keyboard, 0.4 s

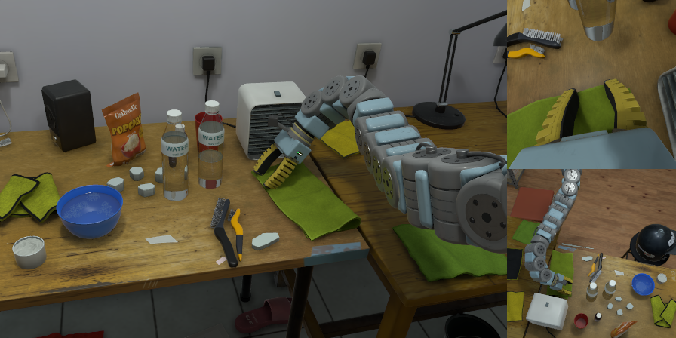R 78 706 1007, -57 78 -24, -39 0 92, 47. Base. Camera 1471, 4 56 83, 100 -7 0

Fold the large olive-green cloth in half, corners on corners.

> r6 x2
